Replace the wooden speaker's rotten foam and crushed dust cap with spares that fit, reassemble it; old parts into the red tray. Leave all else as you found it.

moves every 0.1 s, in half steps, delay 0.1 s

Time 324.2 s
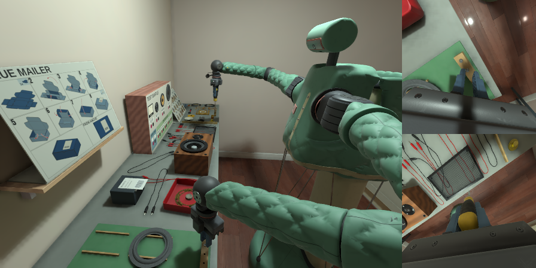C523 R529577620500600499547501588029e646540666 L504648362500600500564500423017e591551280

L501498502
L501498502
hold
hold
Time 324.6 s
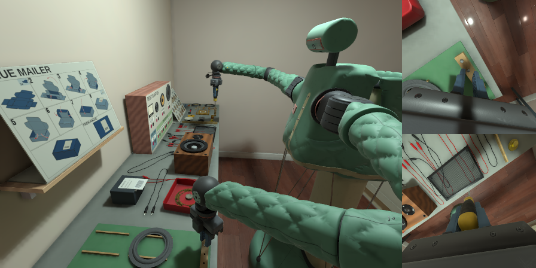C523 R529577620500600499547501588029e646540666 L504648363500600500564500423017e591551280

L500506500
L500516500
L500520500
L503518501
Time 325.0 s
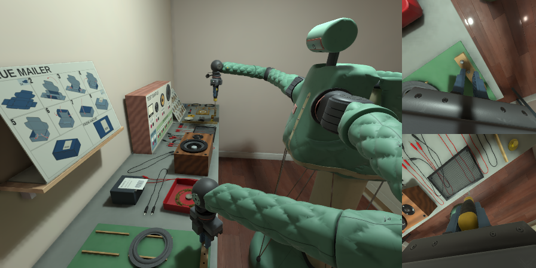C523 R529577620500600499547501588029e646540666 L504651363500600500564500423017e589551281

L503508501
hold
L502500499500500500483
hold
hold
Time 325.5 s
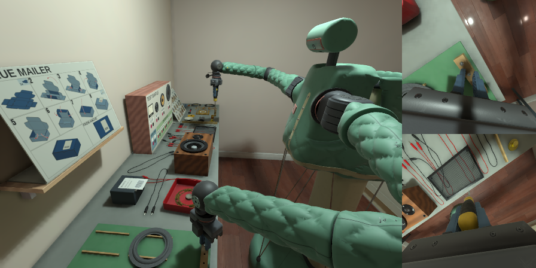C523 R529577620500600499547501588029e646540666 L504652363500600500564500423009e589551281

hold
L502498499
L502488499
L502474499
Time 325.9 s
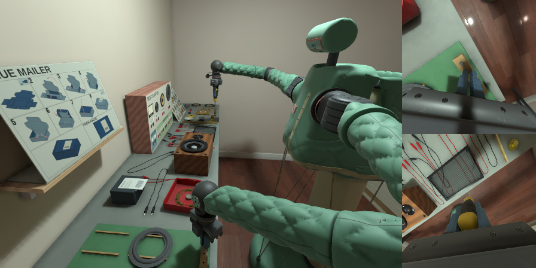C523 R529577620500600499547501588029e646540666 L504652363500600500564500423008e589551281

L502458499
L500444504
Re489496497 L498438524e482484506
L489434548
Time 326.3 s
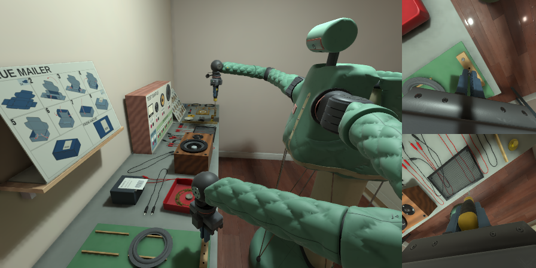C523 R529577620500600499547501588029e646540665 L504641365500600500564500423008e591550281

L482442576
L481460593
L479470598
L479470598e399476548
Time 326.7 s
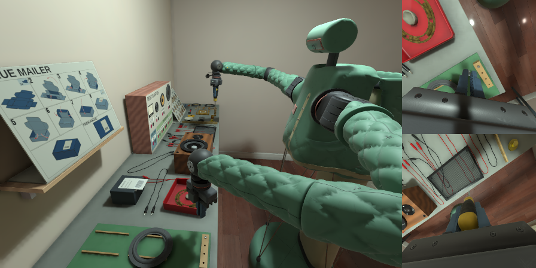C523 R529577620500600499547501588029e646540665 L499632384500600499564499423008e574545287

L483470596e402470551
L482468599e403472555
L479468598e402472563
L479472594
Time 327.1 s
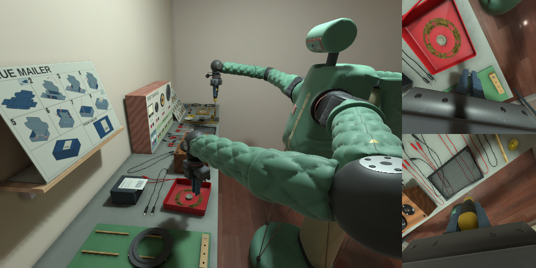C523 R529577620500600499547501588029e646540665 L495626403500600499564499423008e559540295

L479470594
L482472595
L480470596e418478577
L480470596e421474579
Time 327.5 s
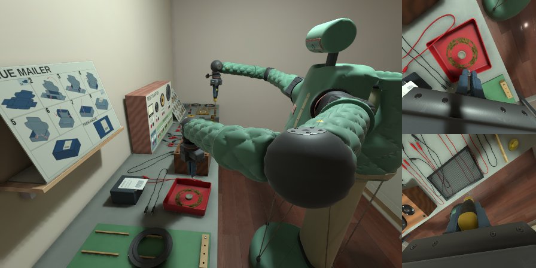C523 R529577621500600499547501588029e646540666 L490620424500600499564499423008e540536309

L478472597e425480582
L481476597e429486584
L480482596e432490589
L479486598e433492595
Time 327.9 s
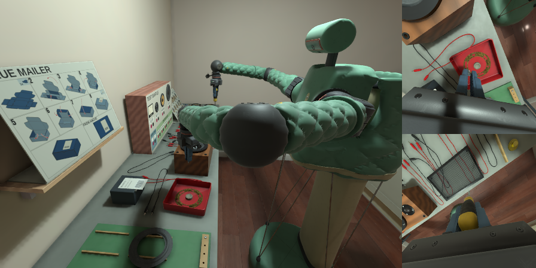C523 R529577621500600499547501588029e646540665 L485615446500600500564499423008e525531327

L479494598e437496598
L479496598e441502600
L477496599e446502602
L479498594
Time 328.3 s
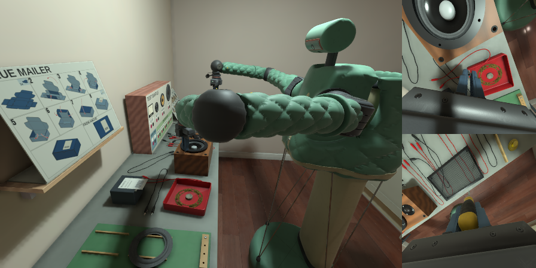C523 R529577621500600499547501588029e646540666 L479614471500600499564499423008e509529352

L481500590
L485504576
L492512545
L496516516
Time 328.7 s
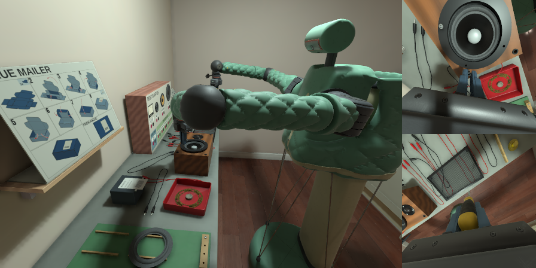C523 R529577621500600499547501588029e646540665 L476615487501600499564499423008e503530365

L501510502
L502502496
hold
hold
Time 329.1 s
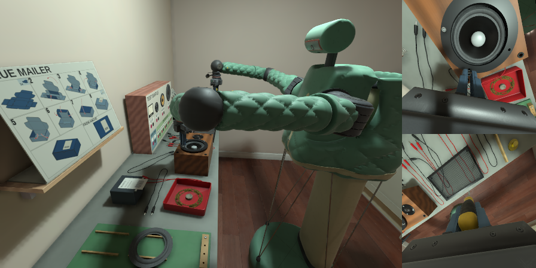C523 R529577620500600499547501588029e646540665 L476617488500600500564500423008e502531368

hold
hold
L502496496
L504496495
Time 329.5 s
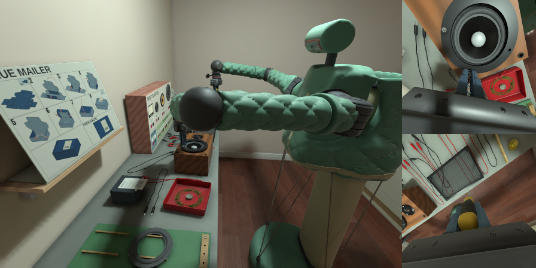C523 R529577621500600499547501588029e646540665 L476617488500600500564500423008e502531368

L504496495
hold
hold
hold
L502500499
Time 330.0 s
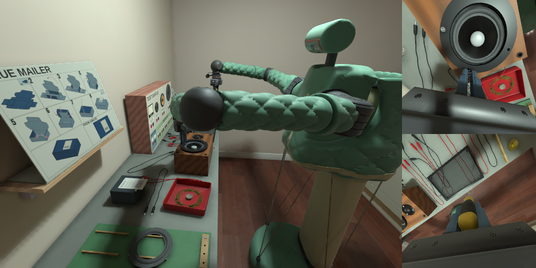C523 R529577621500600499547501588029e646540665 L476617488500600500564500423008e502531368

L502502499
L502506499
L502508499
L502508499
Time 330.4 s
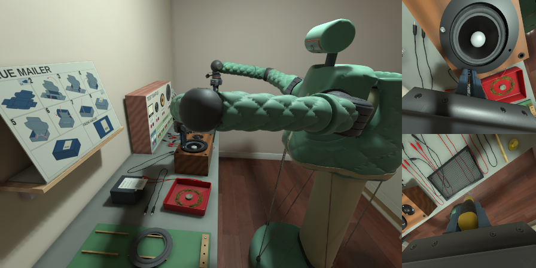C523 R529577621500600499547501588029e646540665 L476619488500600500564500423008e502532368

L502508499e495504515
L502508496
L502506496
hold
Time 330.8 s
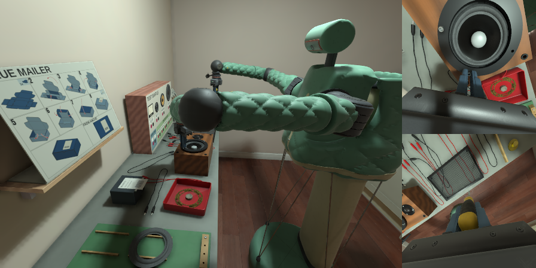C523 R529577621500600499547501588029e646540665 L476621488500600500564500423008e502532369

L502500499500500500510
hold
hold
hold
